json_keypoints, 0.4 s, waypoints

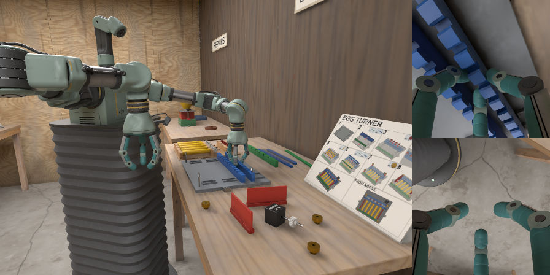R 340 -297 164, 0 0 -100, 43 -90 0, 37, tips 0 -26 146, 23 13 147, -23 13 147. L 535 173 35, 1 1 -100, 86 51 1, 21, tips 0 15 148, 17 -11 147, -17 -11 147. Base. Camera 728 -919 387, -29 93 -21, 96 29 -2
{"right": {"points": [339.7, -296.4, 284.2, 327.6, -271.5, 164.1, 352.0, -322.5, 164.4], "thumb": [0.0, -26.3, 146.4], "index": [22.7, 13.1, 146.9], "middle": [-23.0, 13.1, 147.0]}, "left": {"points": [533.9, 171.9, 154.7, 552.2, 183.1, 34.9, 516.9, 162.2, 34.6], "thumb": [0.0, 15.1, 147.7], "index": [16.8, -11.2, 147.1], "middle": [-16.7, -11.2, 147.1]}, "base": [0.0, 0.0, 0.000]}

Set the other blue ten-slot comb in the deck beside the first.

{"right": {"points": [339.5, -296.5, 284.3, 327.5, -271.7, 164.1, 351.8, -322.5, 164.4], "index": [22.5, 12.8, 146.8], "middle": [-22.8, 13.0, 147.0]}, "left": {"points": [533.9, 171.7, 154.6, 553.6, 183.7, 34.9, 515.7, 161.3, 34.4], "thumb": [0.0, 17.7, 147.6], "index": [18.6, -12.7, 146.8], "middle": [-18.5, -12.7, 146.9]}}
